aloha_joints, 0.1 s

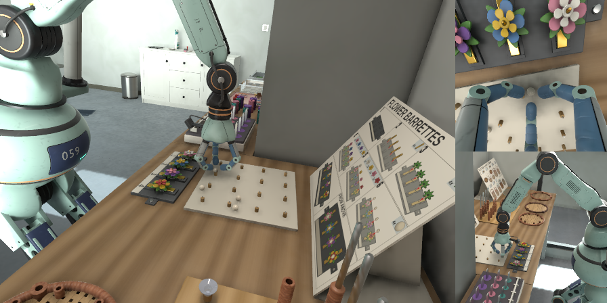R joints -9 37 106 -3 27 -39, 452 78 22, 1 0 -100, 63 78 0, 24, tips 0 -20 133, 17 10 132, -18 10 133. Torso joints 250. Base. Camera 626 -591 383, -19 89 -41, 97 25 8
[-0.159, 0.654, 1.858, -0.059, 0.469, -0.679, 0.17, 0.000, -0.020, 0.133, 0.017, 0.010, 0.132, -0.018, 0.010, 0.133, 0.250, 0.000, 0.000, 0.000]

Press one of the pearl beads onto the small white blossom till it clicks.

[-0.159, 0.679, 1.857, -0.062, 0.444, -0.676, 0.17, 0.000, -0.020, 0.132, 0.018, 0.010, 0.132, -0.017, 0.010, 0.133, 0.250, 0.000, 0.000, 0.000]
